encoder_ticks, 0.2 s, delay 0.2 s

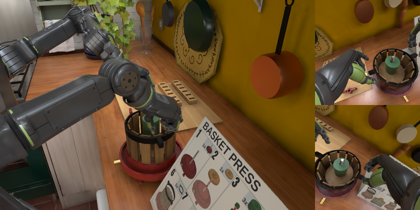R joints 100 17 -87 67 -90 60 -153, 617 14 1125, -7 17 -98, 88 47 2, 23, tips 15 28 125, 24 65 126, 6 66 126, -10 40 66, -22 39 59. L joints 120 49 -110 115 67 -70 106, 529 180 1122, 19 -29 -94, -88 -47 -3, 46, tips 15 -7 127, 21 -90 128, 5 -46 101, -10 -40 66, -21 -39 60. Torso joints 452. Base. Camera 681 -494 1502, -12 85 -51, 99 14 -1
3187,2244,1057,2815,1019,2734,312,23,15,28,125,24,65,126,6,66,126,-10,40,66,-22,39,59,3414,2609,799,3357,2816,1247,3248,46,15,-7,127,21,-90,128,5,-46,101,-10,-40,66,-21,-39,60,452,0,0,2048

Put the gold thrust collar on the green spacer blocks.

3187,2244,1057,2814,1019,2734,312,23,15,28,125,24,66,126,6,66,126,-10,40,66,-22,39,60,3414,2608,799,3357,2816,1247,3248,72,15,12,123,16,-105,124,6,-44,75,-10,-40,66,-21,-39,59,452,0,0,2048
